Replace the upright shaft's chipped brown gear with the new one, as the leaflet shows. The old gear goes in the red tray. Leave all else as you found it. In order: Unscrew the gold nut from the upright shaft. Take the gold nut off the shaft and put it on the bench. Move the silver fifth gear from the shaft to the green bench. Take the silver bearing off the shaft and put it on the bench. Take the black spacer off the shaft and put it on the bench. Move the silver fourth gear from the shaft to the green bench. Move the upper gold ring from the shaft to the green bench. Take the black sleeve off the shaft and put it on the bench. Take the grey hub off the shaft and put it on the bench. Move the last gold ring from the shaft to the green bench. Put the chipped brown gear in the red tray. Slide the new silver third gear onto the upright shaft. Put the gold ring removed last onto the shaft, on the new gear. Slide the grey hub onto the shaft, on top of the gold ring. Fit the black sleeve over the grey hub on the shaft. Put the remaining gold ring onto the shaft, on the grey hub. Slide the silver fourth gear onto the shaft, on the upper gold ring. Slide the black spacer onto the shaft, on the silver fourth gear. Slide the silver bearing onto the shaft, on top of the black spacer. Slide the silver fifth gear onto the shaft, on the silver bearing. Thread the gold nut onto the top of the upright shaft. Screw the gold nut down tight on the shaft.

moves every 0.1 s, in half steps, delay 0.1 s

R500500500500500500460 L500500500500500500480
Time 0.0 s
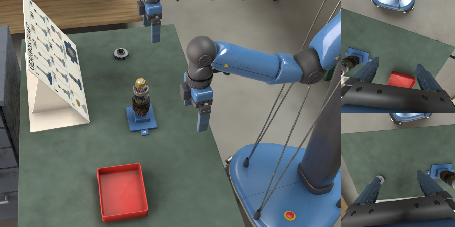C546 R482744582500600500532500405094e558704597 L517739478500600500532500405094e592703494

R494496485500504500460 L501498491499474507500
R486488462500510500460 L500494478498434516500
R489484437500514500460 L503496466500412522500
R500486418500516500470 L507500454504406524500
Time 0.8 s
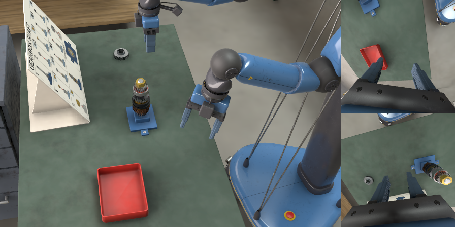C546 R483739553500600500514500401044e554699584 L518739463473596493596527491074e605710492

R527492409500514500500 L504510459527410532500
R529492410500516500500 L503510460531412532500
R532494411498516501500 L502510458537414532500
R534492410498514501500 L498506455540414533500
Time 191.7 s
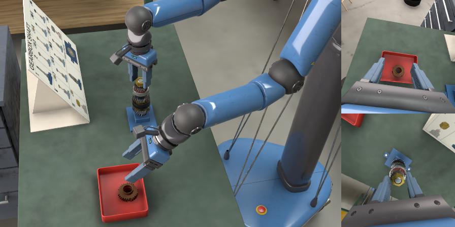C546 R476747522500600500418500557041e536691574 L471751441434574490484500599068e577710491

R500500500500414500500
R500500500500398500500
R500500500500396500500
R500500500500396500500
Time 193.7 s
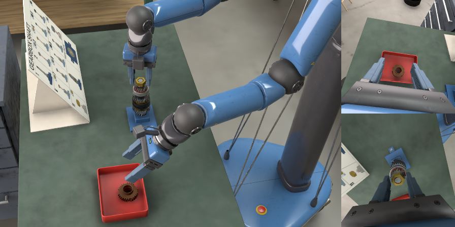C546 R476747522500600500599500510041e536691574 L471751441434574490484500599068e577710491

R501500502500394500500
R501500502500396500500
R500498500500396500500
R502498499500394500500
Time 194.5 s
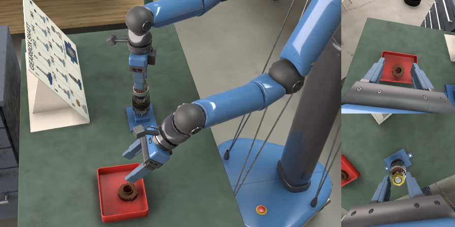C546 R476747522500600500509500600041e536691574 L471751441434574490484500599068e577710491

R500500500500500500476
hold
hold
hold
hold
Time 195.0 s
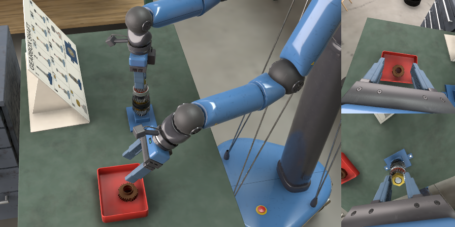C546 R476747522500600501509499600028e536691574 L471751441434574490484500599068e577710491

hold
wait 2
R500498500498546501500
R500498500498590501500
R500498500500602500500
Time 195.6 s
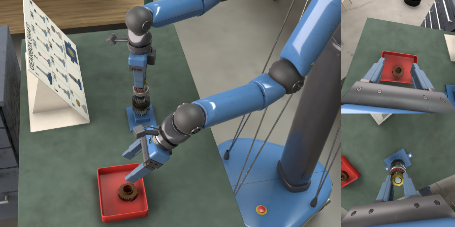C546 R476747522500600500532500595027e537691574 L471751441434574490484500599068e577710491

R500498500500604500500
R500498500498606501500
R500498500500606500500
R500498500500604500500
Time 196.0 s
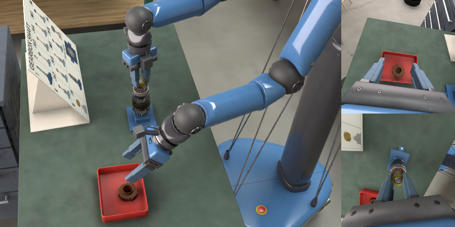C546 R476747522500600500590500543027e536691574 L471751441434574490484500599068e577710491

R500498500501604502500
R500498500501606502500
R500498500500606500500
R500498500500606500500
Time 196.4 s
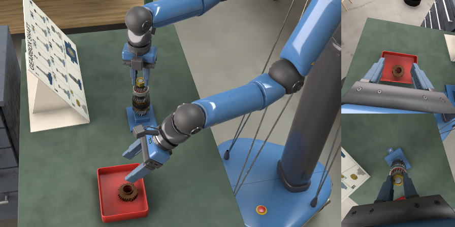C546 R476747522500600500594500465027e536691574 L471751441434574490484500599068e577710491

R500498500501606502500
R500498500501604502500
R502498499500604500500
R502498499500606500500
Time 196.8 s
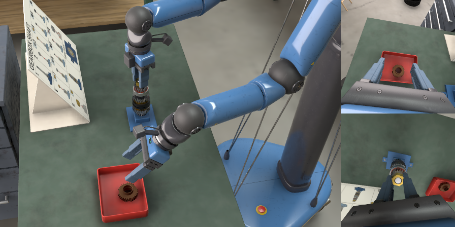C546 R476747522500600500539500408027e536691574 L471751441434574490484500599068e577710491

R502498499500606500500
R500498500500604500500
R500498500500604500500
R500498500500606500500
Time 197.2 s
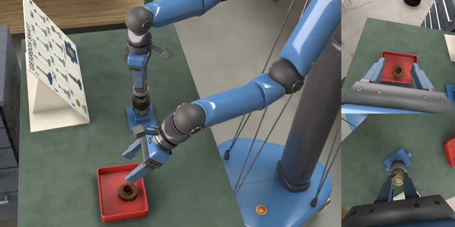C546 R476747522500600500461500408027e537691574 L471751441434574490484500599068e577710491

R502498499500606500500
R502498499500604500500
R502498499500604500500
R502498499500606500500
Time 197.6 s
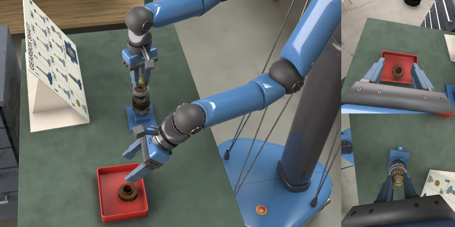C546 R476747522500600500407500464027e537691574 L471751441434574490484500599068e577710491

R502498499500606500500
R500498500500604500500
R500498500500598500514
R500498500500562500500
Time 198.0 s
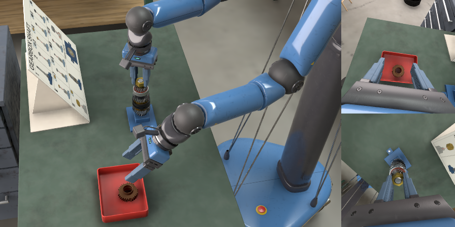C546 R476747522500600500409500542027e537691574 L471751441434574490484500599068e577710491

hold
hold
hold
hold
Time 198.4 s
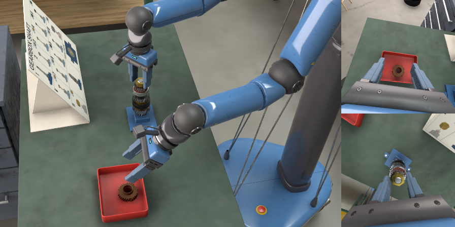C546 R476747521500600500418500558041e536691574 L472751441434574490484500599068e577710491

R503500501500492500500
R503500501500456500500
R500500500500416500500
R500500500500398500500
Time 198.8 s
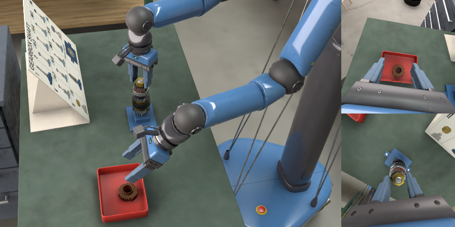C546 R476747522500600500407500537041e537691574 L471751441434574490484500599068e577710491

R500500500500396500500
R501500502500396500500
R501498502500396500500
R500498500500396500500
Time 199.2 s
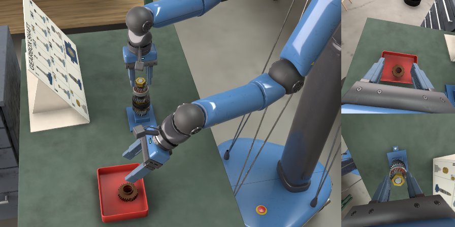C546 R476747522500600500409500459041e537691574 L471751441434574490484500599068e577710491

R500500500500394500500
R500500500500394500500
R502500499500396500500
R502500499500396500500
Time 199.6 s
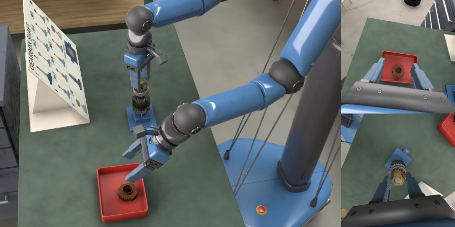C546 R476747522500600500467500406041e537691574 L471751441434574490484500599068e577710491

R501500502502394499500
R501498502502394499500
R500498500500396500500
R500498500498396501500
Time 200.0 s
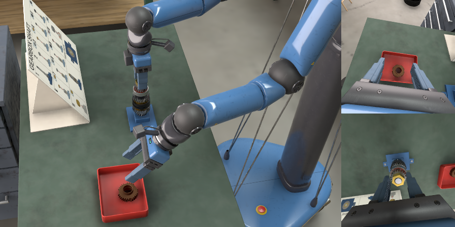C546 R476747522500600500545500411041e537691574 L471751441434574490484500599068e577710491

R500500500500396500500
R500500500500394500500
R500500500500394500500
R500498500501396502500
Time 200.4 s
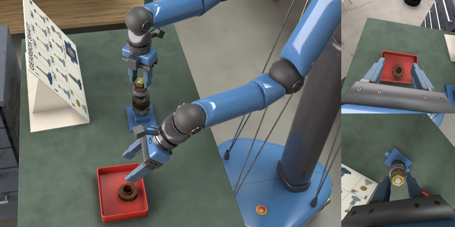C546 R476747522500600500592500461041e536691574 L471751441434574490484500599068e577710491

R500498500501396502500
R503500501500394500500
R503500501500394500500
R500500500500396500500
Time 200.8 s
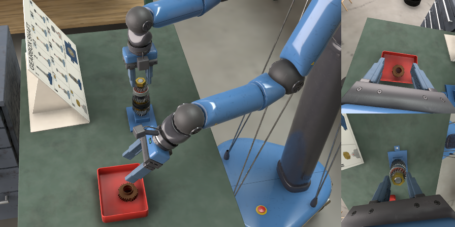C546 R476747522500600500587500549041e537691574 L471751441434574490484500599068e577710491

R500500500500396500500
R500498500500394500500
R500498500500402500500
R500500500500440500500
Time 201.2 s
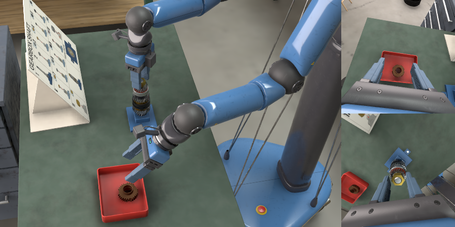C546 R476747522500600500526500597041e537691574 L471751441434574490484500599068e577710491

hold
hold
R500498500500500500476
hold
hold
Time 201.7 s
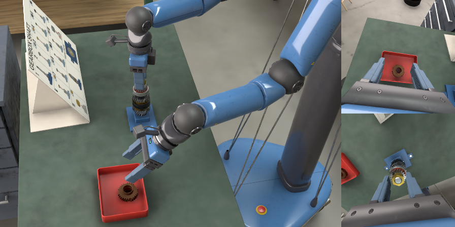C546 R476747522500600500509500600041e536691574 L471751441434574490484500599068e577710491

hold
hold
hold
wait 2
R500500500500544500500
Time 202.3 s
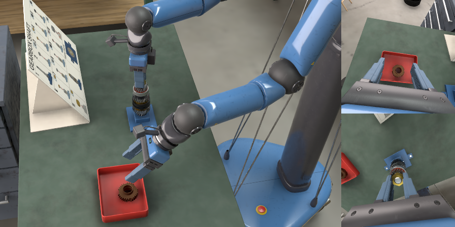C546 R476747522500600500509500600027e536691574 L471751441434574490484500599068e577710491

R500500500500590500500
R500500500500604500500
R500500500500604500500
R500500500500604500500
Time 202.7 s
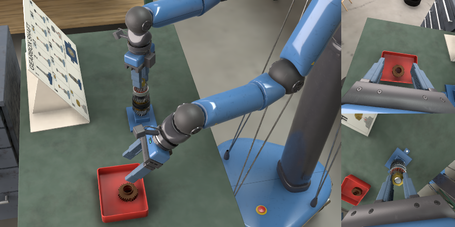C546 R476747522500600500566500575027e536691574 L472751441434574490484500599068e577710491

R500500500500606500500
R502500499500606500500
R502500499500604500500
R500500500500604500500
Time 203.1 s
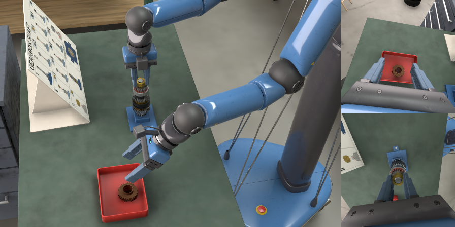C546 R476747522500600500600500504027e537691574 L471751441434574490484500599068e577710491

R500500500500606500500
R500500500500606500500
R500500500500606500500
R500500500500604500500
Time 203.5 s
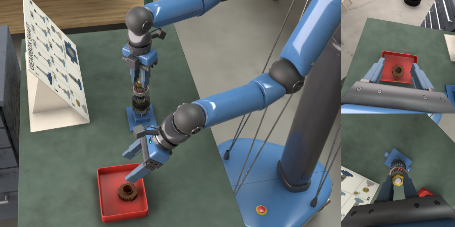C546 R476747522500600500572500431027e537691574 L472751441434574490484500599068e577710491

R500500500500604500500
R502500499500606500500
R502500499500606500500
R500500500500606500500
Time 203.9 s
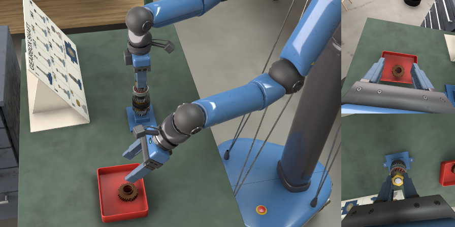C546 R476747522500600500500500400027e537691574 L471751441434574490484500599068e577710491

R500500500500604500500
R500500500500604500500
R500500500500606500500
R500500500500606500500
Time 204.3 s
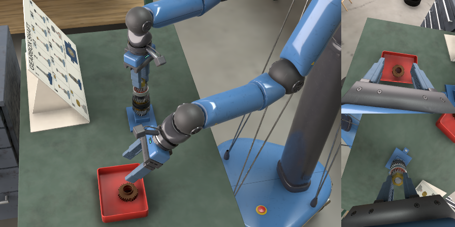C546 R476748522500600500428500431027e536691574 L472751441434574490484500599068e577710491

R502500499500604500500
R502500499500604500500
R502500499500606500500
R500500500500606500500
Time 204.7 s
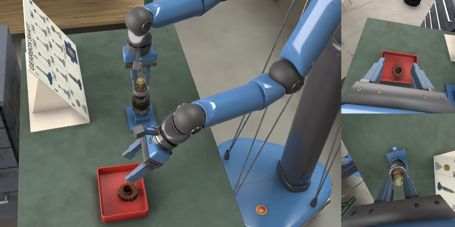C546 R476748522500600500400500504027e536691574 L471751441434574490484500599068e577710491

R500500500500598500514
R500500500500560500500
R500500500500520500500
hold
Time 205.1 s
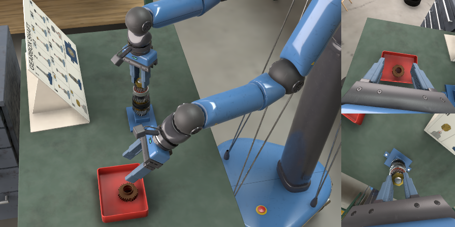C546 R476748522500600500418500557041e536691574 L472751441434574490484500599068e577710491

R501498502500492500500
R503498501500454500500
R502500499500416500500
R500500500500398500500
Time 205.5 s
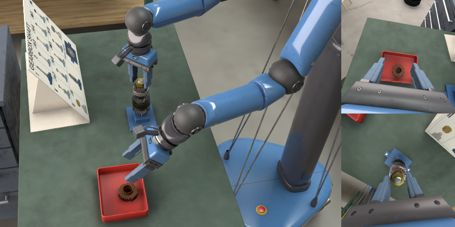C546 R476748522500600500407500537041e536691574 L471751441434574490484500599068e577710491

R500498500500394500500
R500498500500396500500
R500500500500396500500
R500500500500396500500
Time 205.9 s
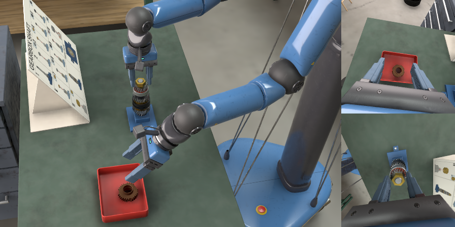C546 R476748521500600500409500459041e537691574 L471751441434574490484500599068e577710491

R501500502500394500500
R501500502500394500500
R500498500500396500500
R500498500500396500500
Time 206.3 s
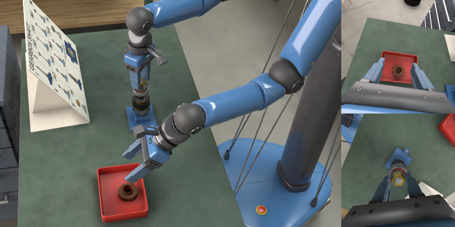C546 R476748522500600500467500406041e537691574 L471751441434574490484500599068e577710491

R500500500500396500500
R500500500500396500500
R502500499500394500500
R503498501500394500500
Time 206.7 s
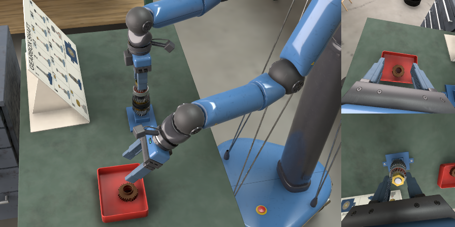C546 R476748522500600500545500411041e537691574 L471751441434574490484500599068e577710491

R501500502502396499500
R500500500502396499500
R500498500500394500500
R500498500500394500500
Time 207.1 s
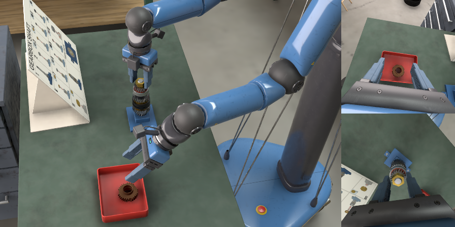C546 R476748522500600500596500470041e537691574 L471751441434574490484500599068e577710491

R500500500500396500500
R500500500500396500500
R500500500500394500500
R500498500500394500500
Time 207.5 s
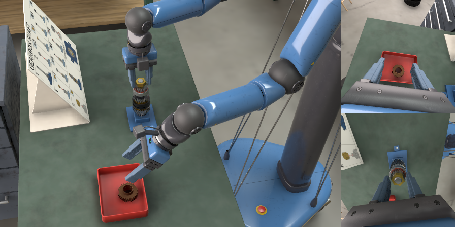C546 R476748522500600500587500549041e536691574 L471751441434574490484500599068e577710491

R502498499500396500500
R503500501500396500500
R501500502500402500500
R500498500498440501500
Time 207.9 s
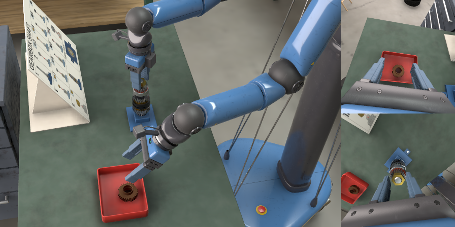C546 R476748522500600501526499596041e537691574 L471751441434574490484500599068e577710491

R500498500498480501500
hold
R500500500500500500476
hold
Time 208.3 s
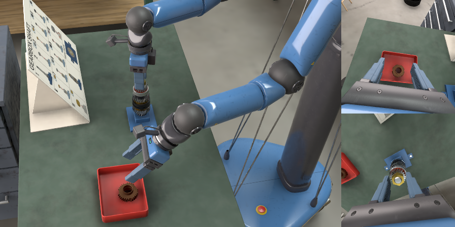C546 R476748522500600500509500600041e537691574 L471751441434574490484500599068e577710491

hold
hold
hold
hold
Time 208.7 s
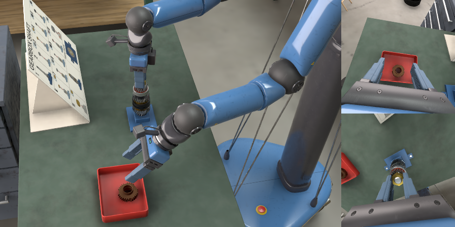C546 R476748522500600500509500600027e537691574 L471751441434574490484500599068e577710491

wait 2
R500500500500542500500
R500500500500584500500
R500500500500598500500
R500500500500598500500
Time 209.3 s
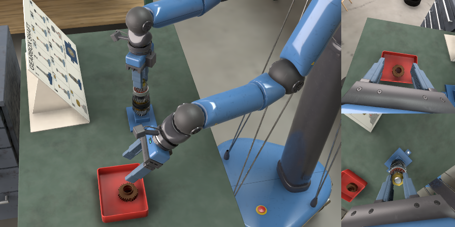C546 R476748522500600500556500583027e537691574 L472751441434574490484500599068e577710491

R500500500500598500500
R500500500500600500500
R501500502500600500500
R501500502500598500500
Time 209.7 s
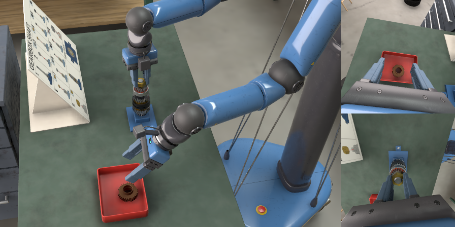C546 R476748522500600500595500531027e537691574 L472751441434574490484500599068e577710491

R501500502500598500500
R501500502500598500500
R501500502500600500500
R503500501500600500500
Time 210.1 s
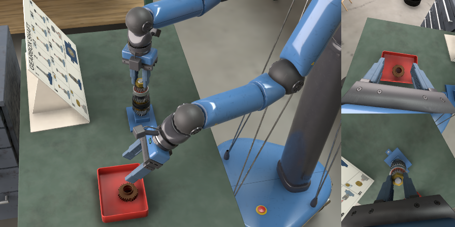C546 R476748522500600500586500449027e537691574 L471751441434574490484500599068e577710491

R503500501500598500500
R503500501500598500500
R503500501500600500500
R503500501500600500500
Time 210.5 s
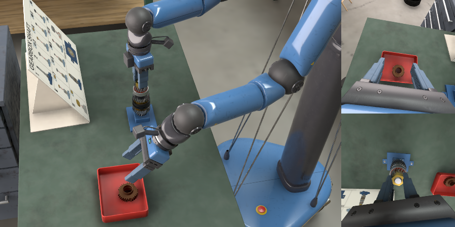C546 R476748522500600500527500404027e537691574 L471751441434574490484500599068e577710491

R503500501500598500500
R502500499500598500500
R502500499500598500500
R502500499498596501500
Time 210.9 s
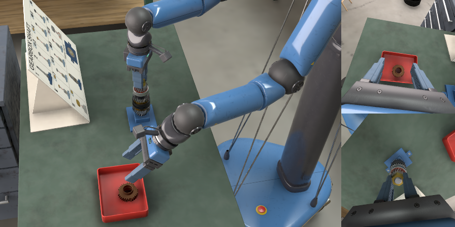C546 R476748522500600500454500411027e536691574 L471751441434574490484500599068e577710491

R502500499500580500500
R502500499500562500500
R502500499500550500500
R502500499500540500500
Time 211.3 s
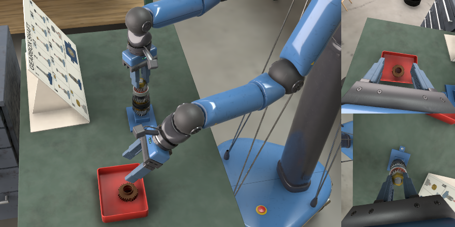C546 R476748522500600500419500441027e536691574 L471751441434574490484500599068e577710491

R500500500500526500500
hold
hold
hold
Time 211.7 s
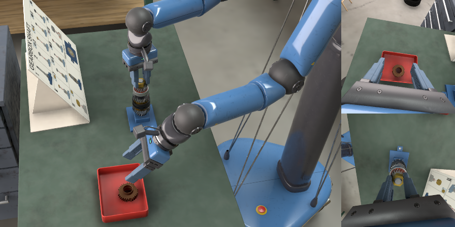C546 R476748521500600500413500451029e536691574 L471751441434574490484500599068e577710491

hold
R501500502
hold
hold
R500500504500506500522
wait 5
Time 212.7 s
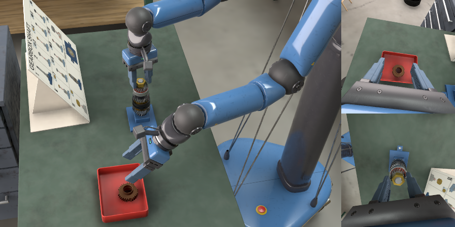C546 R476748522500600500412500452048e537691574 L471751441434574490484500599068e577710491

R501488497500502500520
R501470497
R505458502496498506500
R516456513488492514500
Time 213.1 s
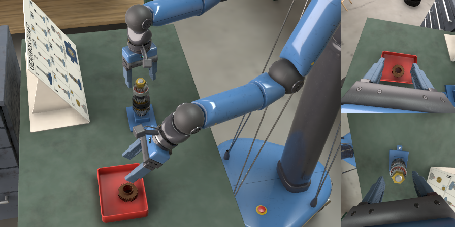C546 R476744522500600500412499453071e538692575 L471751441434574490484500599068e577710491

R531462526484488520500
R542468539483488522500
R552472545481488523500
R554474547483488522500
